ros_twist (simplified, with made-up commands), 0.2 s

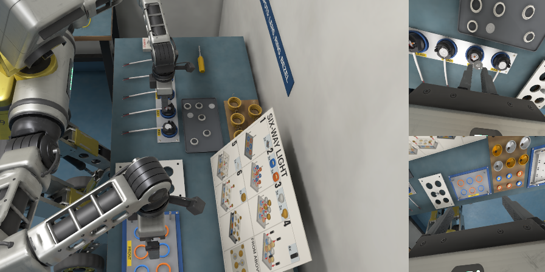R 300 -389 311, 0 0 -100, 0 -100 0, 110. L 349 130 83, 0 0 -100, -1 -100 0, 20. Base. Camera 318 -681 1081, 12 55 -83, 99 -11 7

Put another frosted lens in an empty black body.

right_twist: {linear: {x: 0.000, y: 0.000, z: 0.000}, angular: {x: 0.00, y: 0.00, z: 0.00}}
right_gripper: {position: 0.110}
left_twist: {linear: {x: -0.024, y: 0.035, z: -0.100}, angular: {x: 0.00, y: 0.00, z: 0.00}}
left_gripper: {position: 0.018}
cmd_vel: {linear: {x: 0.000, y: 0.000}, angular: {z: 0.00}}
